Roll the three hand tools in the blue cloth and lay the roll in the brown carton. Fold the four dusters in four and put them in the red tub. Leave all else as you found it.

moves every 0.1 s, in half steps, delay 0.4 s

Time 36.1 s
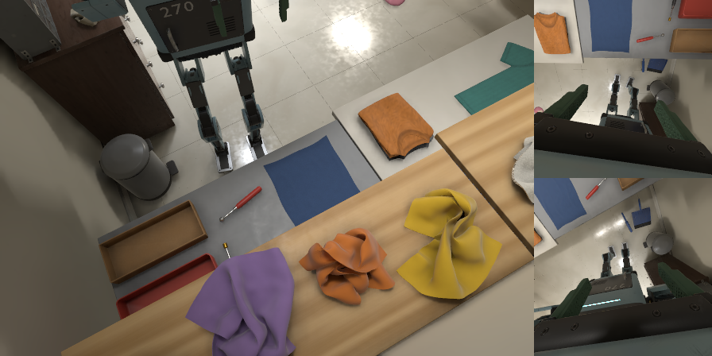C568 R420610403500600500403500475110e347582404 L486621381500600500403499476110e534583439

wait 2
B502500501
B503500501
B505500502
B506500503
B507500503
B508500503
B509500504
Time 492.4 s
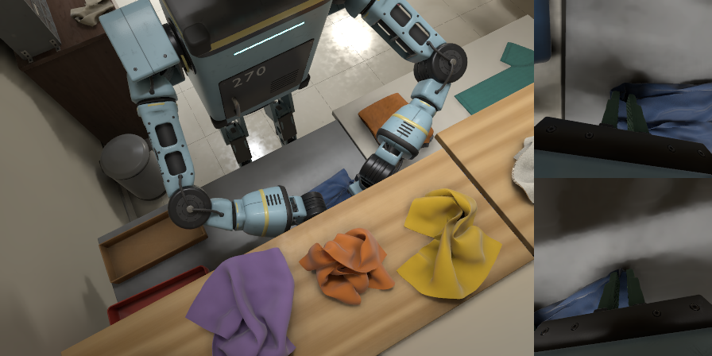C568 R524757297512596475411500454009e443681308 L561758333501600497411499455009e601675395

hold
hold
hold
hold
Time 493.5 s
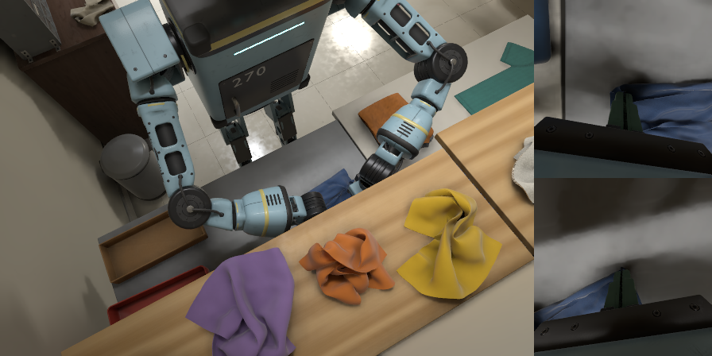C568 R524757297512596475411500454001e443681308 L561758333501600497411499455002e601675394

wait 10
R500492503e500490494 L500494500
R498484506498500499500 L500486500498500499500
R498480509 L499484502497500497500
R497482510498500499500 L499486502
R497484510497500497500 L497486503498498499500
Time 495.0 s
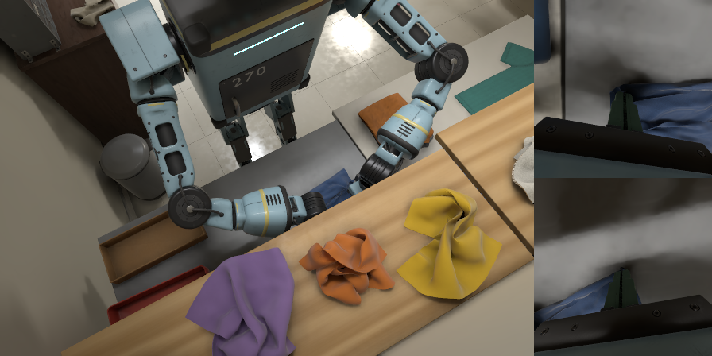C568 R524757297512596475411500454001e443681308 L561758333501600497411499455002e601674394

R495486509 L499486504497498500500
R495486509 L499488504496500499500
R495486512498500499500 L499490504
R494488513 L496490505498500499500
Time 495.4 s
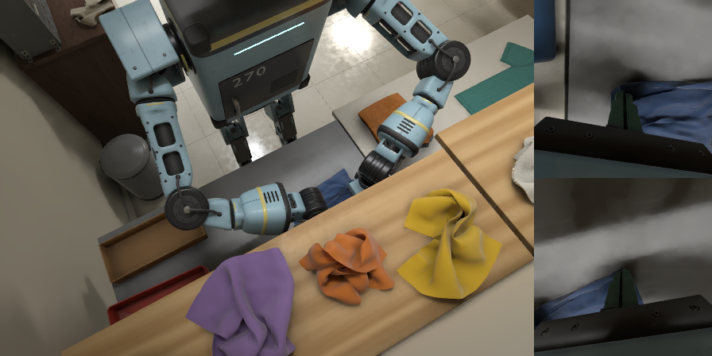C568 R523753299513596474411500454001e442679307 L561755333502600495410500455002e602673395

R493488515 L496490507498500499500
R493488515 L496490507497500497500
R493488515 L495490509497500497500
R491490514 L495490509
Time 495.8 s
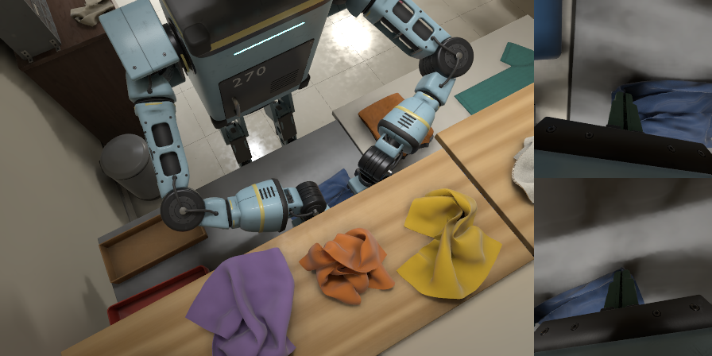C568 R522750301515595473411501454001e440678306 L560752334503600493411499455002e603672396

R491490516497500500500 L495492509497500500500
R491492516 L494494510496500499500
R491494516 L495494512497500497500
R491496516e495496496 L495496512497500497500
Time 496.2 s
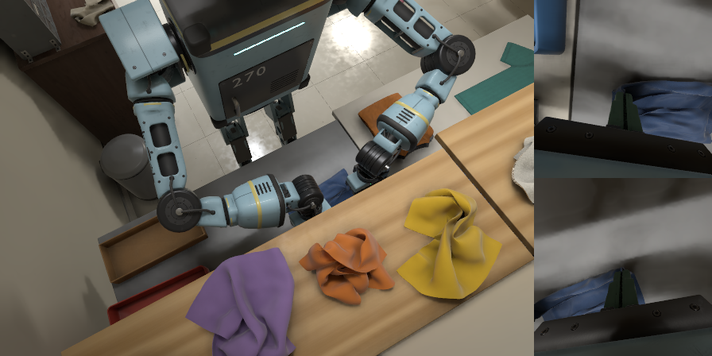C568 R521747304515595472411500454001e438677305 L559750336504599491411500455002e604671397

R491496516e495496496 L494496510
R491498516498500499500e493500499 L494498510498500499500
R490498515 L495498512496500499500
R489498517498500499500 L494498513496500499500
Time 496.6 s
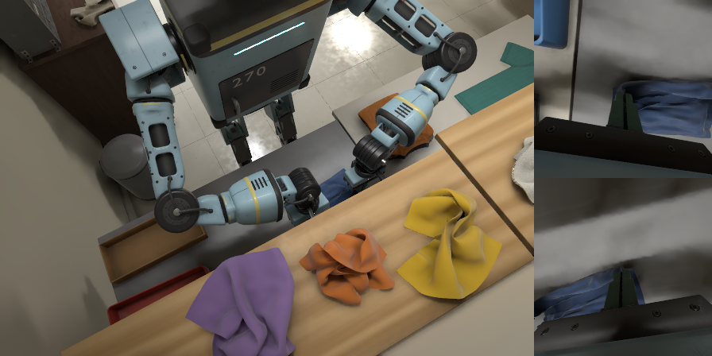C568 R519746308515595471411500454001e437677305 L558748338505599489411500455002e606671399

R490498518 L494498513497500497500
R490500518498500499500 L494498510497500497500
R491500516 L494498513496500499500
R491498516498500499500 L494498513494500498500e503496505
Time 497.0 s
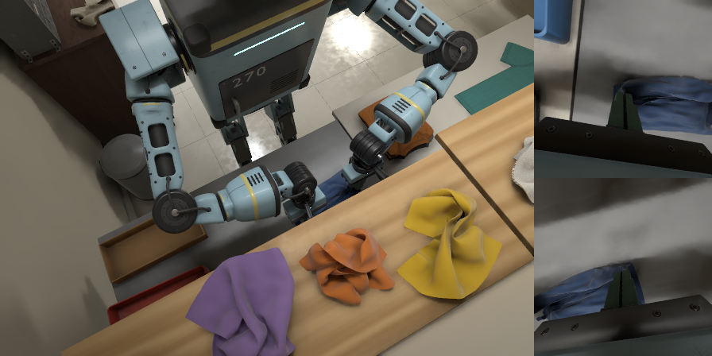C568 R517745311515594470411500454001e436677305 L557748341506599486411499455002e606671400

R491498516 L494500513
R489500517497500500500 L494498510497500497500
R489502517497500500500 L494500513497500497500
R490500518498500499500 L494498513496500499500
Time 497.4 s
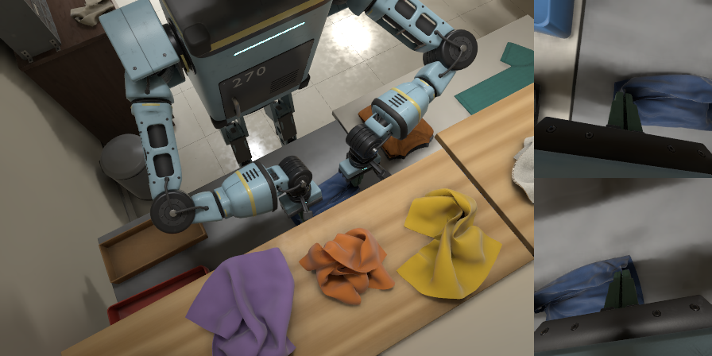C568 R514745315516594469411500454001e434678305 L556747343508598483411499455002e607672402

R490500515497500497500 L494500513496500499500
R490500515 L495500512495500496500
R491500516496500499500 L494500510495500496500
R491502516496500499500e502502501 L493502512494500498500
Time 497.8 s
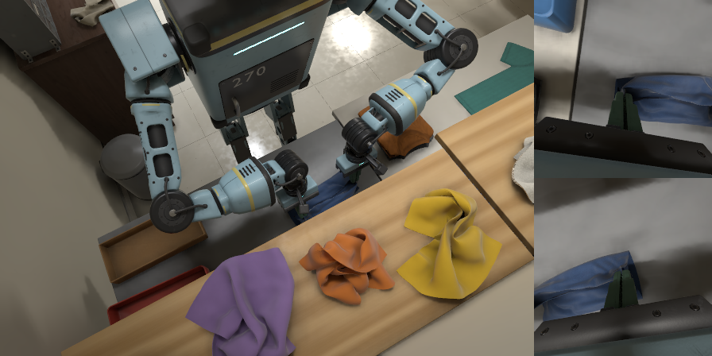C568 R512744319516593468411500454001e433679306 L554747346510598480411500455002e607672403

R491506516497500497500e502504501 L494504513494500498500
R491506516495500496500 L494504513494500498500
R490506515 L495506512494500498500
R490506515496500499500 L495504512494500498500
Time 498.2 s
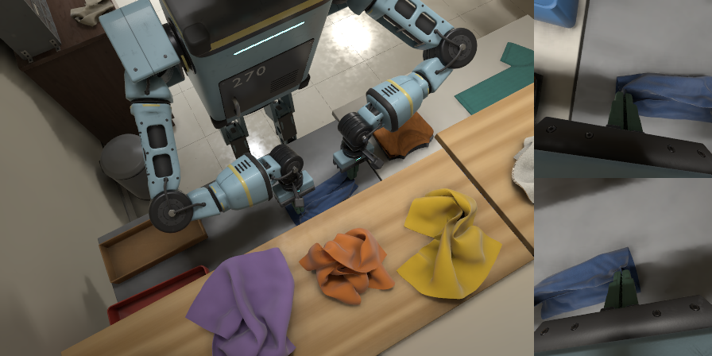C568 R510744322518592466411500454001e432681306 L553747349511597477411500455002e608673405

R490508515496500499500 L494506513495500496500
R493510515494500498500 L494508510495500496500
R493510515 L494506510494500498500
R493510515497500497500 L494506510494500498500
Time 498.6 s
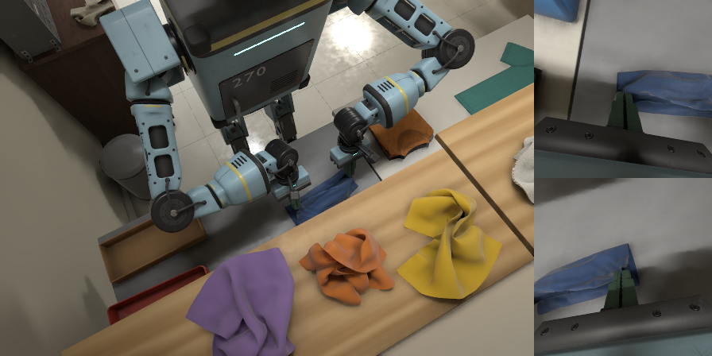C568 R508745326519591463411500454001e432682307 L552748351513595473411499455002e608675407

R493508512495500496500 L494506510493500496500
R493508512496500499500 L495508509493500496500
R491510514496500499500 L495508509494500498500
R493512512 L497508510495500496500
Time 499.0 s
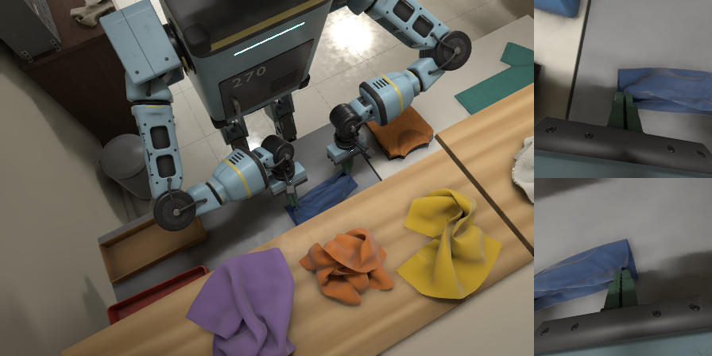C568 R506748329520589460411500455001e432685309 L551749354515594469411499455002e607677408

R493514512497500497500e502506504 L497508510495500496500e497506500
R493514512497500497500 L495510509494500498500e497506500
R495514512496500499500 L495512506494500498500
R495514512496500499500 L496512507494500498500
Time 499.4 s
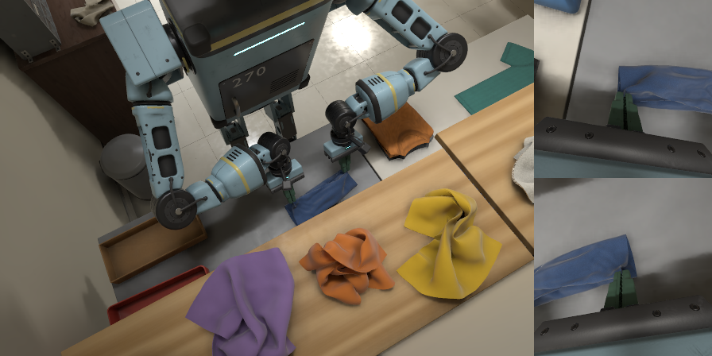C568 R504750332522587457411500454001e431687310 L550751356517592464411499455002e606680409

R494514510497500497500 L496510507494500498500
L499506504
R499504502
hold
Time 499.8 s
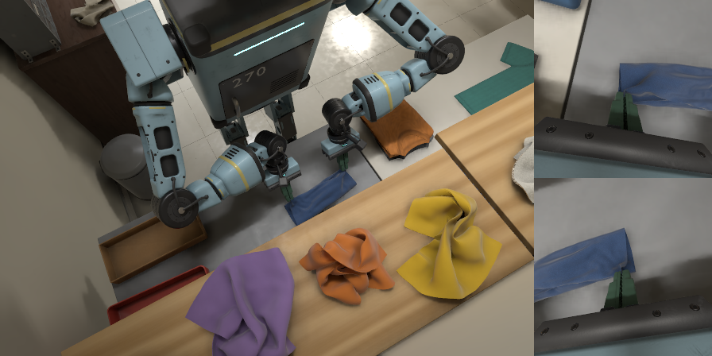C568 R503753335523586455411500455001e432689311 L549753358520590460411499455002e606682410

hold
hold
hold
hold
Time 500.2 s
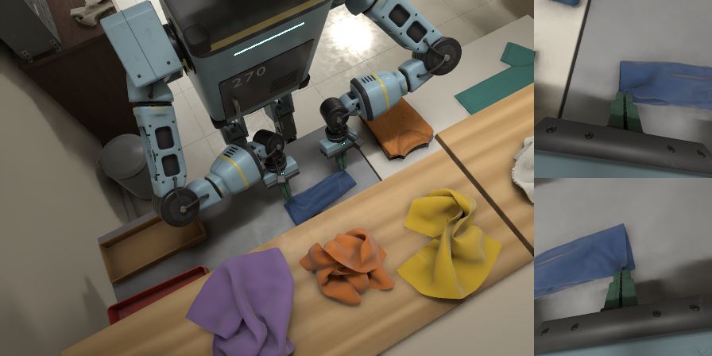C568 R502754336524585453411500455001e431691313 L548754359521588458411499455002e605683411

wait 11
R497500503 L499502502
R496502505497500500500 L499502504498500499500
R495504506 L498502506
R496502507 L498502506498500499500
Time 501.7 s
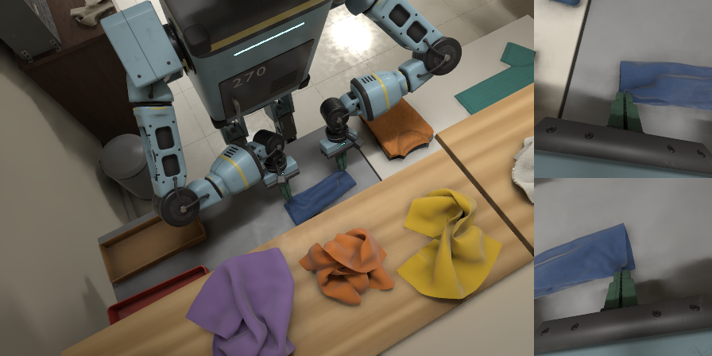C568 R502755336524585453411500455001e431691313 L548754359521588458411499455002e605683411

R496502507 L499502504
R496502507 L499502504498500499500
R496502507 L499502504
R495502506 L499502504498500499500
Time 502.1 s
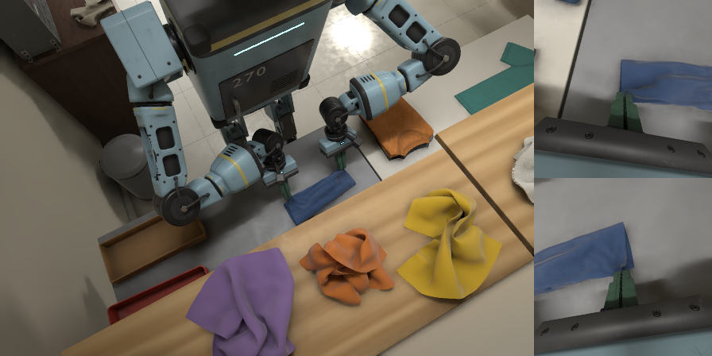C568 R501755337524585452411500455001e431692313 L548755360521588457411499455002e605684411

R495502506 L499502504
R495504506498500499500 L498502506498500499500
R496504507 L498504506
R496502507 L499504504497500500500
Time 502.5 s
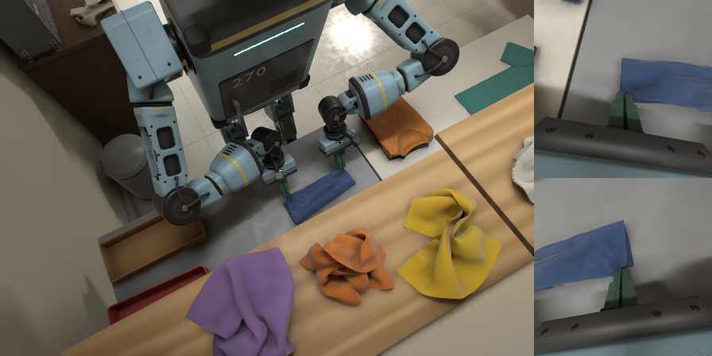C568 R501756339524585452411500455001e431693314 L548755361522587456411500455002e604685412

R496502507 L499502504
R496502507 L499502504498500499500
hold
hold
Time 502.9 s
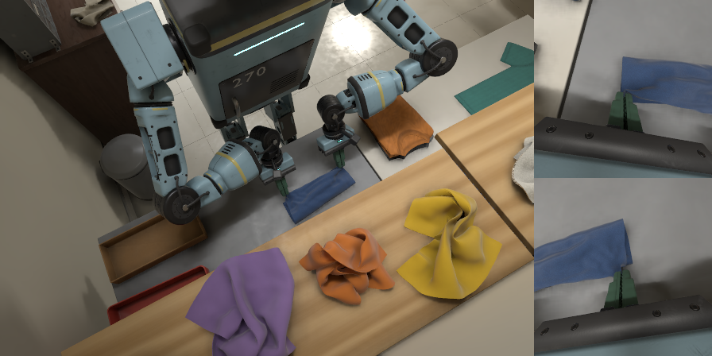C568 R500756340525584452411500455001e431694315 L547756362522587455411500455002e604686412

hold
hold
hold
hold
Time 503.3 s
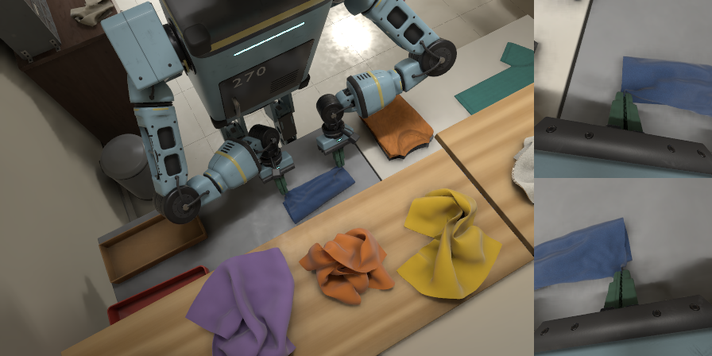C568 R499756341525584452411500455001e431694315 L547756363523586454411500455002e604686413

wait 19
R500498500 L500498500
R503488497504500501500 L501490498504500501500
R504476493506500502500e503480487 L503482497507500504500
R505472491507500504500 L502478494509500505500
R508474491509500505500 L502480491510500506500
R509478489509500505500 L502482491512500505500
R509478486507500504500 L505482491510500503500
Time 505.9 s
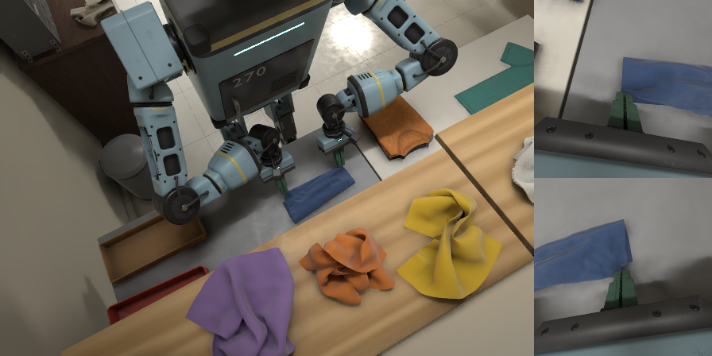C568 R499755341524585453411500455001e430694315 L547755363522587456411500455002e604686413

R510478482507500504500 L507484488509500505500e509478489
R511480481507500504500 L507484485509500505500e510476488
R512482479505500504500 L509486484509500505500e507478488
R514482478505500504500 L510486482509500505500
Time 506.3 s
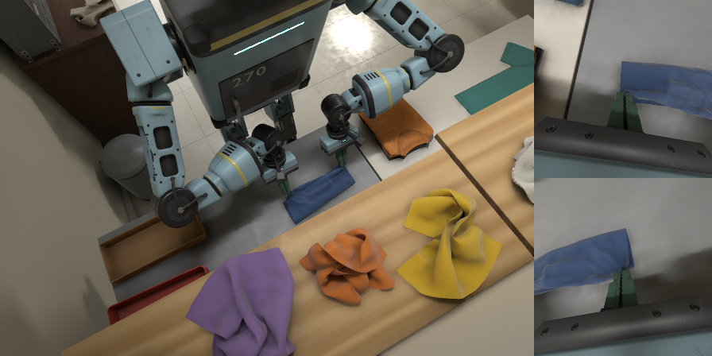C568 R501749339521589459411500454001e431689312 L548750361519591463411500455002e606681411

R515484476507500504500 L511488481509500505500
R515486473507500504500 L510488482510500503500
R513490475507500504500 L510492482510500503500
R513494475506500502500e505482491 L508494481509500505500
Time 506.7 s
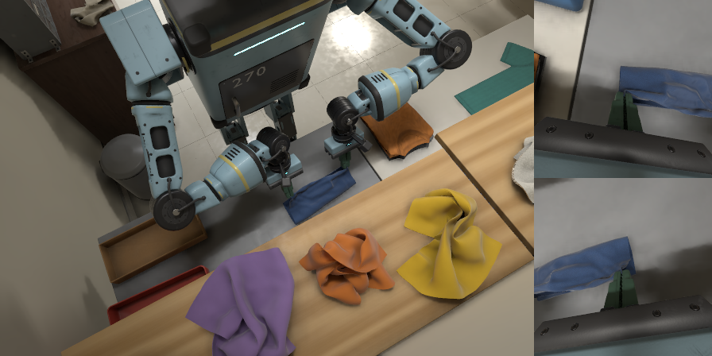C568 R503745334519591463411500454001e431686309 L550747358515594469411500455002e608677409

R515496476504500501500 L508496481509500505500
R516500474504500501500 L510500482507500504500
R515502473 L511502481506500502500
R515502473502500501500 L510502479505500504500
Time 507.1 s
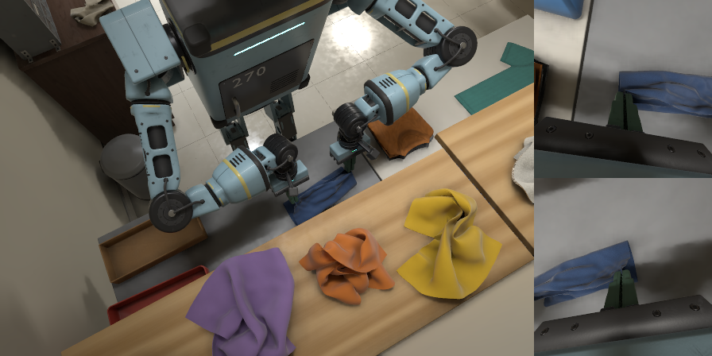C568 R507742329516593468411500454001e431682307 L552745354512596476411500455002e609673407

R516502472 L508502481505500504500
R516502472 L510504482506500502500
R516504472502500501500 L511504481506500502500
R516506472 L510504479506500502500
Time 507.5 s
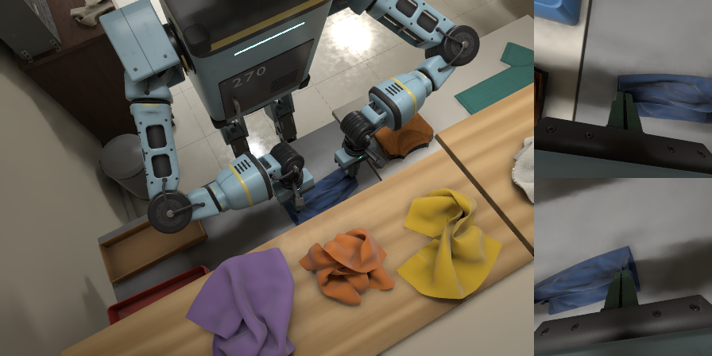C568 R510742323515594471411500454001e432680306 L554745349509598481411500455002e609671405

R515506473 L508506481506500502500
R515506473e508490496 L509506484506500502500
R513504475503500500500 L509506484505500504500
R512506476 L509506484505500504500
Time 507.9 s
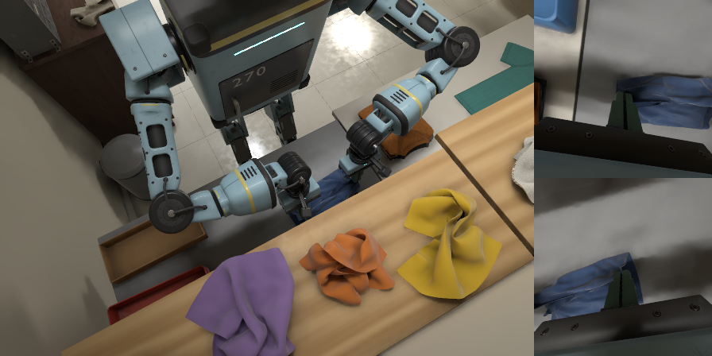C568 R514743317514595471411500454001e434679305 L556745345507599486411500455002e608671403

R512510479 L509510486504500501500
R512512479 L507510485
R511516478 L507512485502500501500e495498488
R510518479502500501500 L507516488503500503500
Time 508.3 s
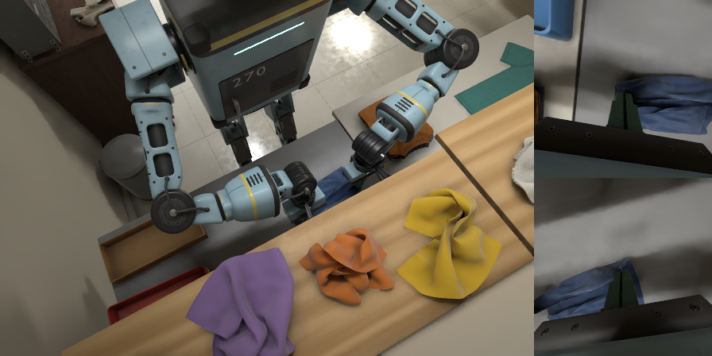C568 R516744311514595472411500454001e435677305 L558746342505599489411499455002e607670401

R511522481 L507518488
R513524482 L507520488
R511526483 L507522488503500500500
R510528482 L506522490
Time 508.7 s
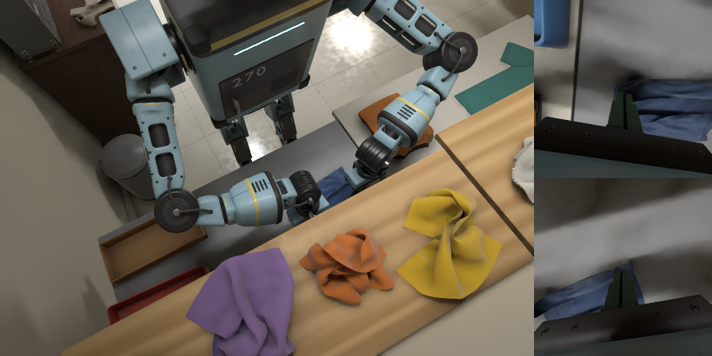C568 R519747306514595473411500454001e437678305 L559749338503600492411499455002e606671398

R509530484 L505524491502500501500
R507528485 L505524491502500501500
R505516491500500500500 L502514494502500501500
hold
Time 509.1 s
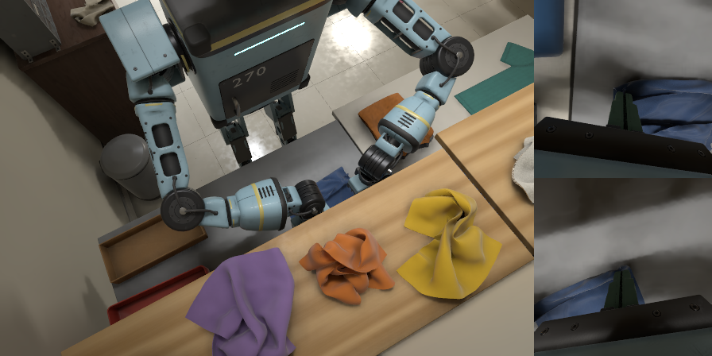C568 R522753302514595474411500455001e440679307 L561754335503600494411500455002e604672397

R500500500
hold
hold
hold
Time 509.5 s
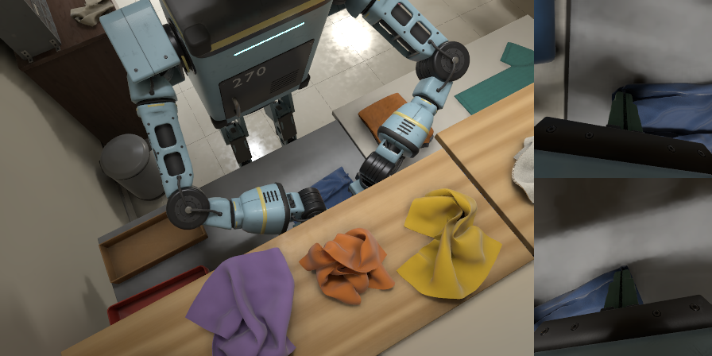C568 R523757299514596474411500454001e442682308 L562758334502600495411500455002e602674395

hold
R500500500502500501522 L501500498500500500522
hold
R500500500500500500500 L500500500
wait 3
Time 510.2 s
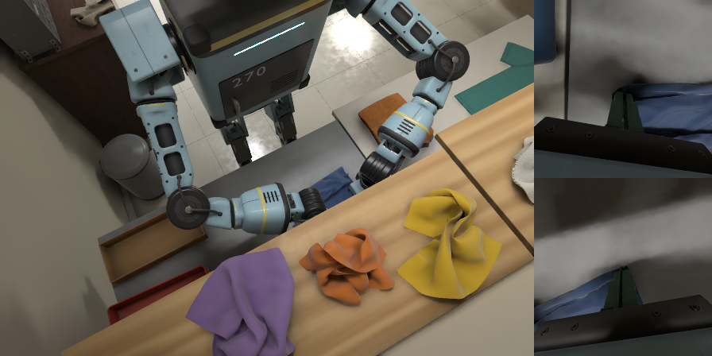C568 R523757299513596474411500454008e442682308 L562758334502600495411500455011e602674395

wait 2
R496478507497500497510 L497478503497500497510
R491456516494500498500e485480487 L492456509493500496500
R484458526500500500500e487478487 L486458517493500496500
R479474537509500505500 L481476529
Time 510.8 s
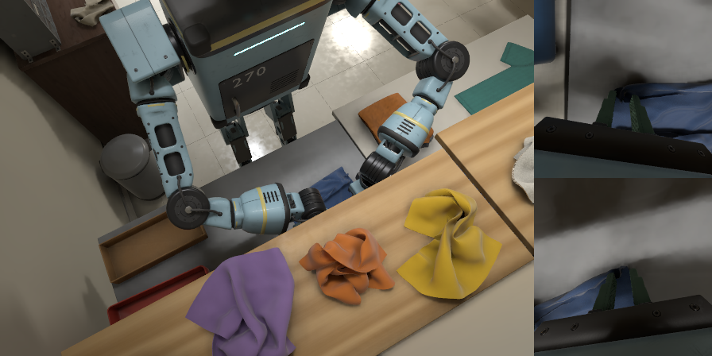C568 R523757299513596474411500454023e442682308 L562758334502600495411499455024e602674395

R473484545512500507500 L478488536502500501500
R470488548515500507500 L474490541503500503500e509496511
R469496552519500511500 L474494543506500502500e506496508
R469502552524500512500 L474500543509500505500
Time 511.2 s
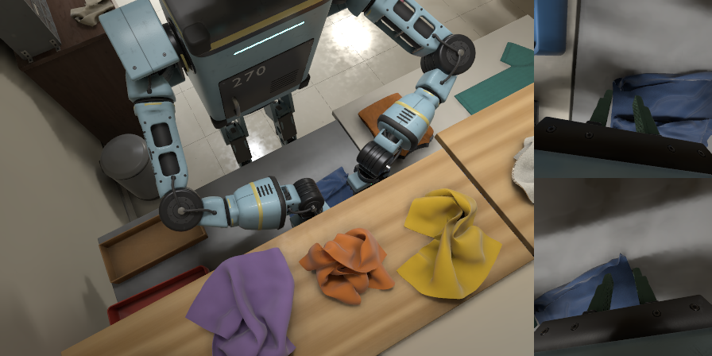C568 R521750303514595473411500454033e439678306 L560751336504600491411500455034e604672397

R471506554525500513500 L475504542510500506500
R472512549524500512500 L477508540512500505500
R484508531515500507500 L485506524
hold
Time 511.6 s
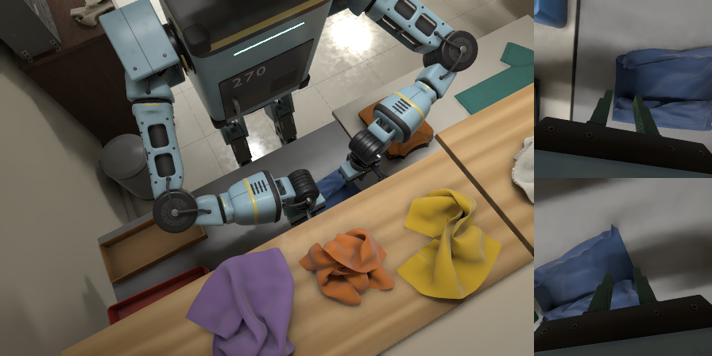C568 R514748315507599486411500454033e436678306 L554749346503600494411500455034e606671400

L500500500
R500500500
R500500500500500500496 L500500500499500502496
R498502496504500495500 L504504498495500509500
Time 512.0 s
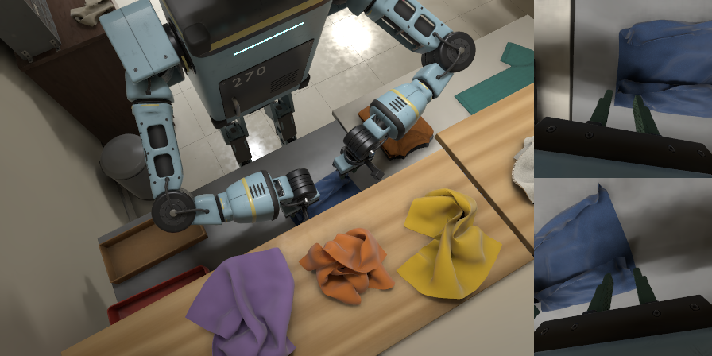C568 R509750323501600499411500454033e435681307 L550750352500600500411500455034e606673401

R498506490506500490496 L508506499491500516500
R498508490505500488496 L510508501490500521500
R499506492505500488500 L507508501490500521500
R499506492506500487496 L506506500490500521500
R498508493507500488500 L504506498489500519500
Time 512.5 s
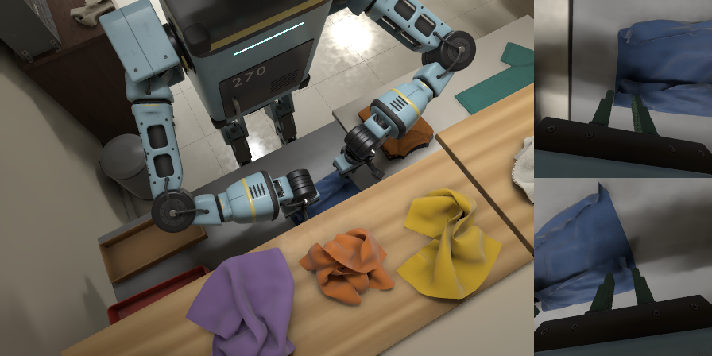C568 R509750323501600501411502454029e434681307 L551750352497600498411497455030e607673403

R498510496507500488500 L504508498489500519500
R501510496505500488500 L503508500490500521500
R501508496505500488500e482500500 L500506497490500521500
R503508497507500488500 L498508499489500519500
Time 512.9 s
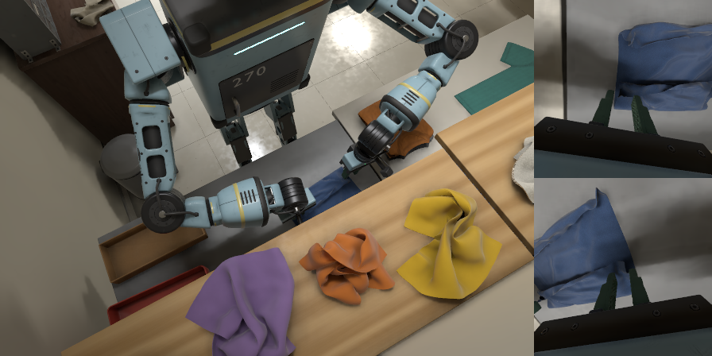C568 R509751321510599505412511455021e428682307 L552751352484598492412482456030e611673412

R501510498506500490497 L496508499491500516500
R501512498504500493500 L497508500494500513500
R503512500504500493500 L497508497495500512500
R503512500504500493500 L497510497495500512500e500500506
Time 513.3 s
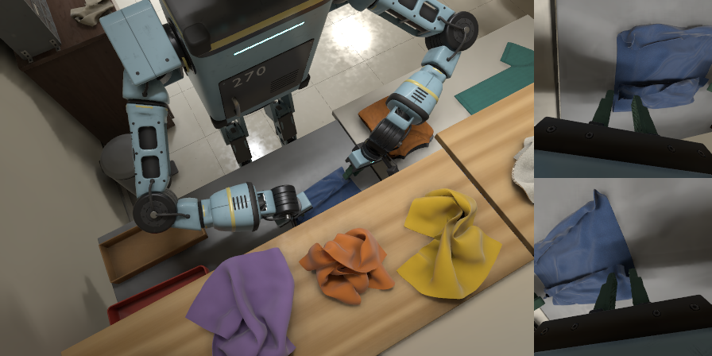C568 R509753320519598509413521455021e423683307 L553753352469594484416465458030e613674419

R501512498504500493500 L496510499494500510500
R501512498502500494500 L498508499495500509500
R500508500501500496500 L499506502498500506500
hold
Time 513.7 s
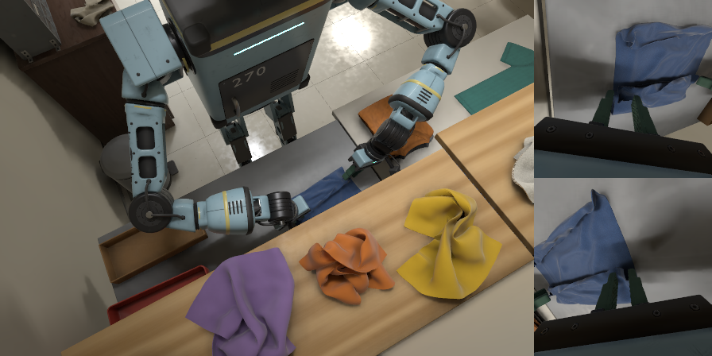C568 R509756320526596514415530456018e420684308 L552755351457588479422452460030e613675423

hold
hold
R500500500500500500496 L500502500500500500496
L500504500
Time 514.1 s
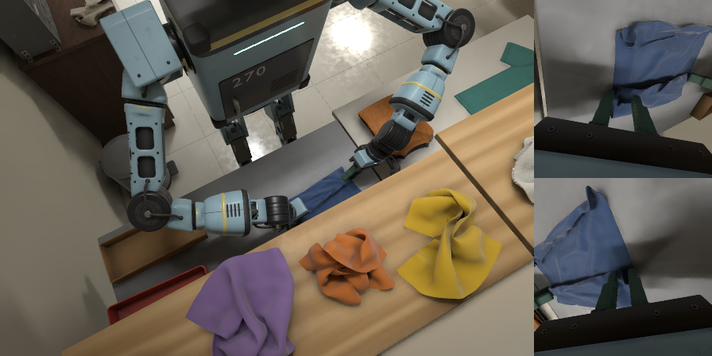C568 R510758320531594516416534457018e418685309 L552757351451584476425446462030e613676424

R500500500500500500496 L498504499500500500496
hold
R500500500500500500497 L497502500500500500497
hold
R500500500500500500497
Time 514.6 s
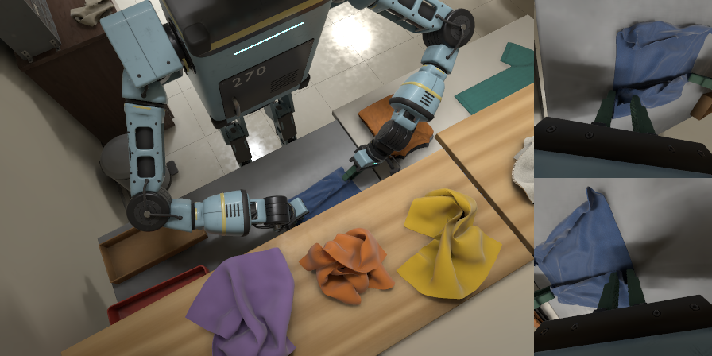C568 R510758320531594515417535457014e418685309 L552757351451584476425445462026e613676424

hold
hold
L500502500500500500496
hold
